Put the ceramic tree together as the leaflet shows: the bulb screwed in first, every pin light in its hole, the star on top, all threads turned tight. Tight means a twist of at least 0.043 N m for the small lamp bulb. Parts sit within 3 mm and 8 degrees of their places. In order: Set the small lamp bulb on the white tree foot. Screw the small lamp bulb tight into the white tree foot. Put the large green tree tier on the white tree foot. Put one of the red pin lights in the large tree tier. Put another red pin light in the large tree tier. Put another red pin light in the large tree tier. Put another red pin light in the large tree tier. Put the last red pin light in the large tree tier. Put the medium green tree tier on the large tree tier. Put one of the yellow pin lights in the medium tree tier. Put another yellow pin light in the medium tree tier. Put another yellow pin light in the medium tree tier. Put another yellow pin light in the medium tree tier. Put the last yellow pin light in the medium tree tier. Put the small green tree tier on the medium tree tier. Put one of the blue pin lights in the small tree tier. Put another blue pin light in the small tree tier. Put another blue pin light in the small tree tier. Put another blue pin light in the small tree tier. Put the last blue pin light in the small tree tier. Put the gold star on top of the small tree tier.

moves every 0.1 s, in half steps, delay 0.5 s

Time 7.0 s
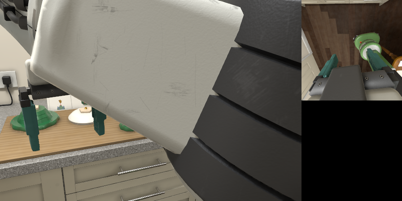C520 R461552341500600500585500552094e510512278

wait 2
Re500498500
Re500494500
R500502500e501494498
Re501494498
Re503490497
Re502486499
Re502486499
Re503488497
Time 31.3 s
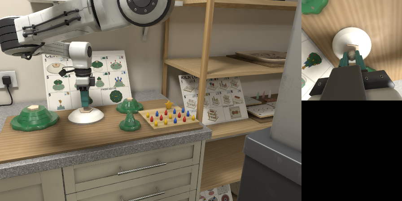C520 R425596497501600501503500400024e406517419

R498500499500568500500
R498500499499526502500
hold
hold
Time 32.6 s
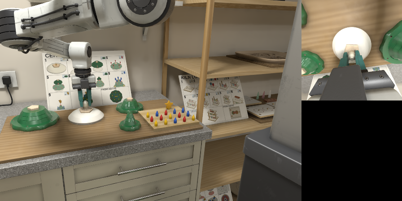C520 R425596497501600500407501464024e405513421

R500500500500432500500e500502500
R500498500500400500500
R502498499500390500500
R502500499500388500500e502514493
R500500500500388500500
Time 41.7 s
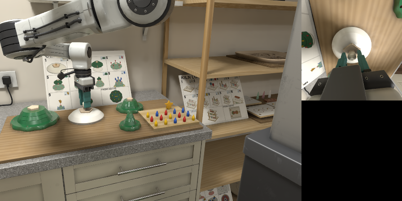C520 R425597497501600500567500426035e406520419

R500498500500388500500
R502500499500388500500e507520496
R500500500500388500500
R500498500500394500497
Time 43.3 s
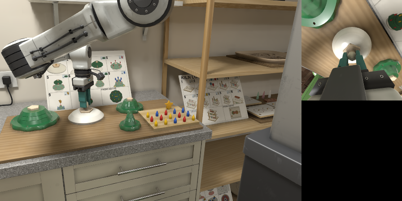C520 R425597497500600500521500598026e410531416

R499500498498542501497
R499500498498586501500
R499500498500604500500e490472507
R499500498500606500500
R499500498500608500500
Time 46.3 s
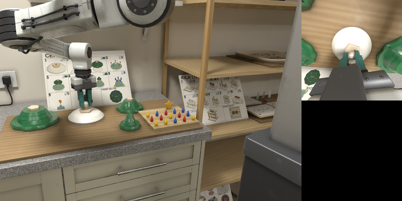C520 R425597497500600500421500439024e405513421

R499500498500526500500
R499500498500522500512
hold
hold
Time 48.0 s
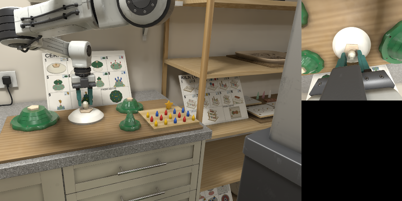C520 R425594497500600500407500463036e405512421

R443484486500460500500e494500473
R441488484500462500500e496516474
R441494484498462501500e498522473
R441500484500460500500
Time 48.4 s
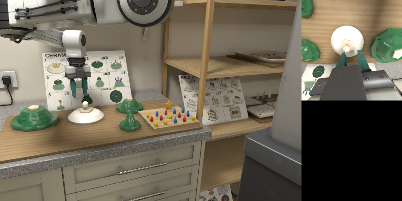C520 R419584496500600500416500445036e403505418

R441504484500460500500
R440508483500462500500
R441508484501462502500
R441510484501460502500
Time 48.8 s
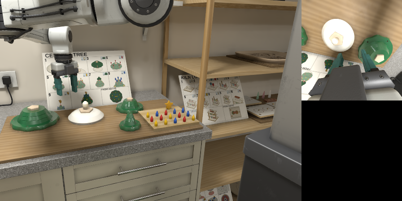C520 R407581492501600500435500424059e402505412

R443512484500460500500e499504498
R443512484500460500500e499500498
R443512484498462501500
R449512484498466501500
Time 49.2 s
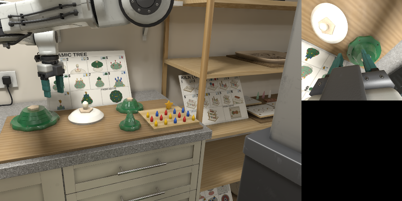C520 R394582489501600500460500408059e401508409

R459514487501470502500
R475514493501482502500
R491512497
R500506500500500500500
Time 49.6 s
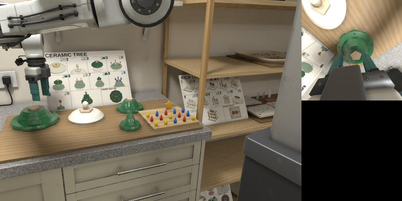C520 R383585486501600500485500401059e401509407

hold
R500500500
hold
hold
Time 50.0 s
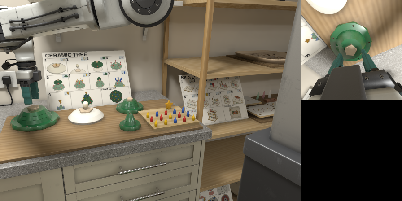C520 R374588484500600500506500400059e402511408

R502516501
R502532501500498500500
R502536501
R501526502501500502460
R501516502501500502460
R500508500500500500460
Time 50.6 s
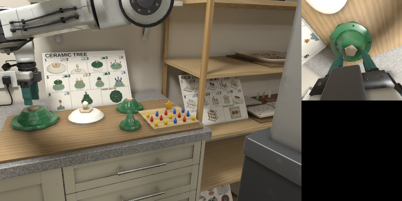C520 R374589484500600500506500400059e402512408

hold
hold
R500498500500500500460
R500498500500500500460
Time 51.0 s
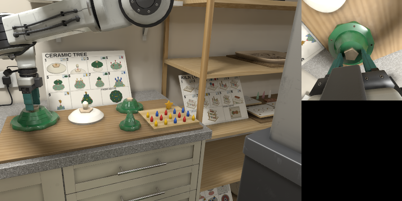C520 R375595484500600500506500400059e403516409

R500498500500500500490
R500498500500500500490
R500498500500500500490
hold
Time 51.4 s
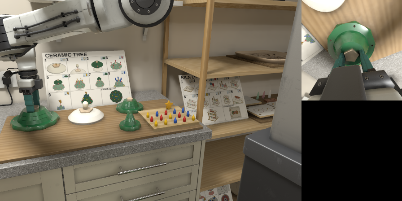C520 R375596484500600500506500400048e403516410

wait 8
R498486501
R502472501500502500500
R515456508500508500500
R533446513500514500500e493468492
R556430519502522499500e489456493
R573422522500526500500e491452492
R589426523500530500500e494462502
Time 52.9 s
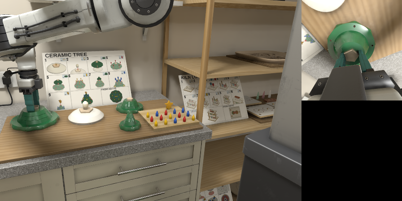C520 R375596484500600500506500400043e403516410

R597438523500532500500e497474505
R603452523500532500500e502498512
R607464522500530500500e504506520
R608478524501530498500e506506525
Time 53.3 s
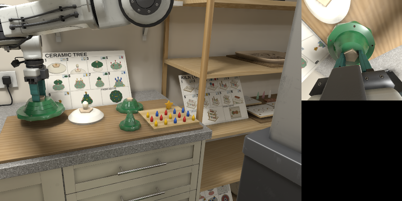C520 R383584487500600500494500400043e402510408

R603488523501528498500e507502531
R583496519500522500500e507502531
R558502514500516500500e506500525
R529506506500508500500e504504513
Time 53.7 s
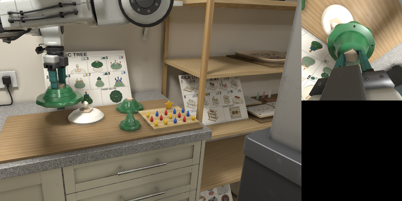C520 R403573492499600500471499404043e401505409

R509506502e501502504
hold
hold
hold
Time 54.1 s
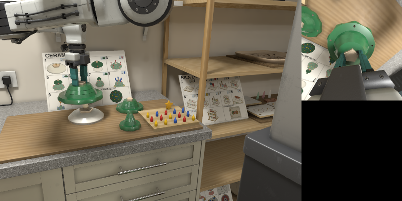C520 R423572496500600500455500411043e403506416

R502494499
hold
R502504499
R500524500500502500500
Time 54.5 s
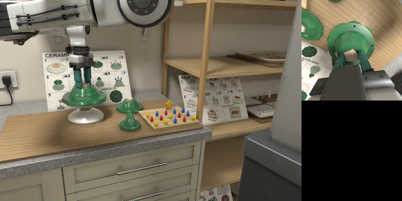C520 R425574497500600500453500412043e403507417

R500538500
R502542499
R502534499
R502524499
R500516500
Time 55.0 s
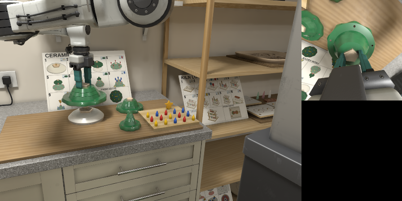C520 R425574497500600500453500412043e403508418

R500512500
R499508498
hold
hold
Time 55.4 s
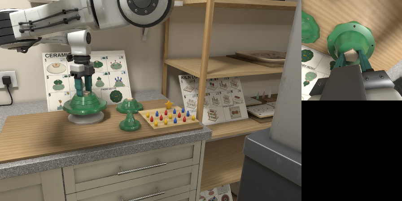C520 R425584497500600500452500412043e404513418

R502504499500500500511
hold
hold
hold
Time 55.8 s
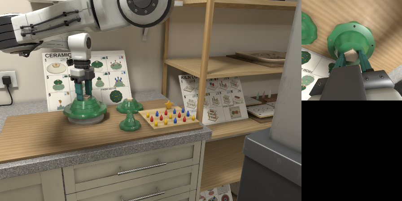C520 R425588497500600500452500412043e405515418

hold
hold
hold
hold
R501486498e497488497
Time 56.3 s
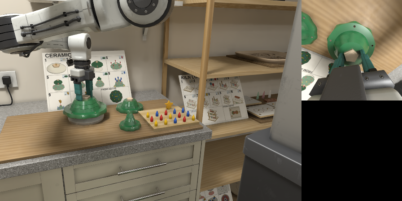C520 R425588497500600500452500412052e405516418

R504472499e496480499
R515464500e497480503
R534470502500502500471e498484509
R566476503500504500500e502486520
R594482501500506500500
R609492500500506500500
R615500501499506498500
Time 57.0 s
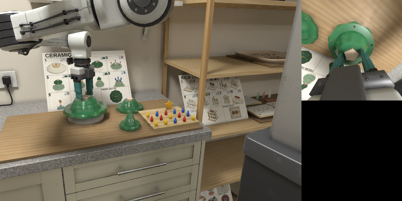C520 R425586497500600500452500412054e404514418

R617508500499506498500
R616512498500506500500e531514560
R616518496500506500500e536516564
R616520496500506500500e544520568
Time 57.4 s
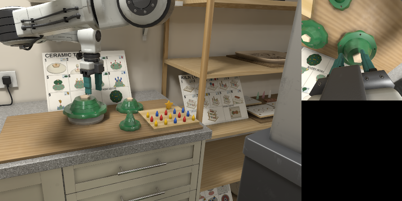C520 R438580497500600500450500414048e405511422

R615524494500506500500e548524567
R615524494499506498500
R613526495499506498500
R613526495500508500500
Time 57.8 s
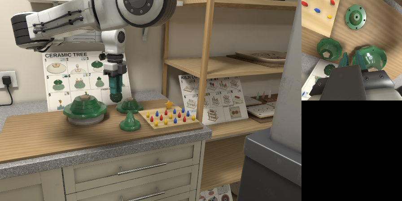C520 R462581497500600500446500416025e410514433

R613526495500508500500
R613526495500506500500
R611524495502506499500
R607522495502506499500e582520550
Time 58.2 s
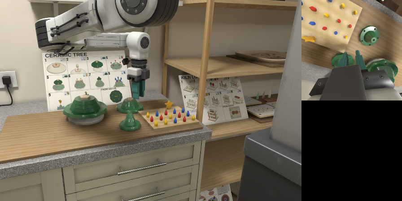C520 R486586496500600500442500418025e420519447

R584520495500504500500e568514538
R560518497e549510525
R531516499499502498500
R513514500
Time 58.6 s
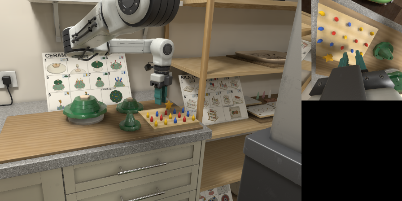C520 R507591495500600500439500421025e436525461

hold
hold
hold
R498516501
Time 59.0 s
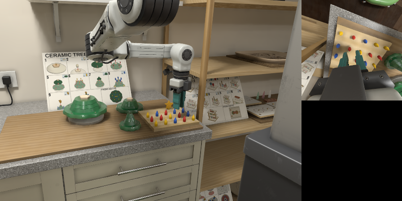C520 R527596494499600500436499423025e450529469

R498532501
R500538500
R500534500502500499497
R499522498
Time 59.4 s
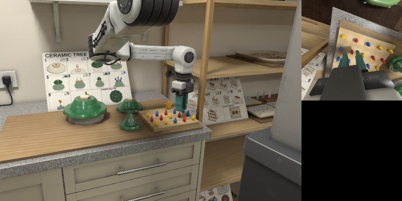C520 R530598494500600500435500424025e452530470

R500508500
hold
R500500500500500500497
hold
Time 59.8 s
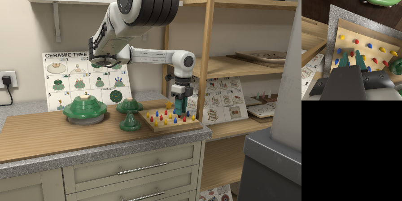C520 R530604495500600500435500424025e452533468

R500500500500500500497
hold
R500498500500500500497
hold
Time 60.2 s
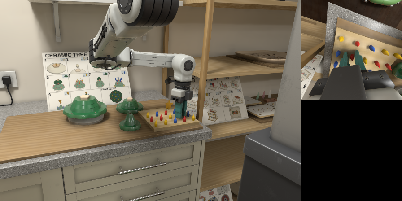C520 R530607494500600501435501424022e452534468

R500500500500498500497
hold
R500500500500500500497
R500498500
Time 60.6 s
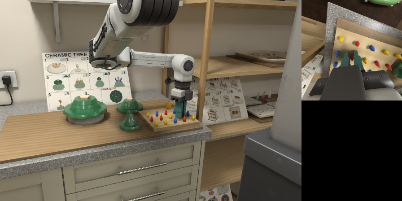C520 R530607495500600500435501424016e452534468

R499484498
R498468499
R482462501
R459466504500502500500
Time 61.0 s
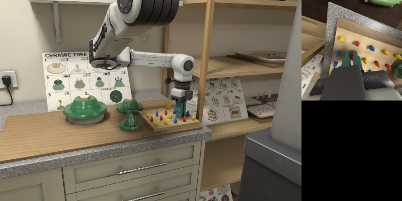C520 R530606495500600500436501423012e452534468

R430466504500504500500e441470478
R408466501e425464466
R394468496498504501500
R391474491498504501500
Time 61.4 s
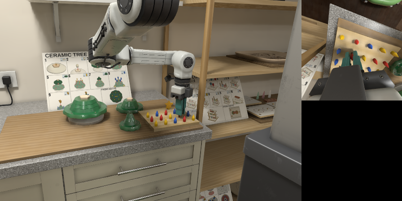C520 R529602494500600500436501423012e452533468

R390478489500504500500
R389482486500504500500
R388488482
R389490479499504502500
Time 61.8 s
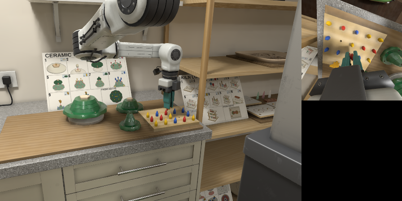C520 R513595495500600501434501425012e440527464

R391494477e443472421
R391494477500504500500e448470418
R390496475500504500500
R390498475500504500500
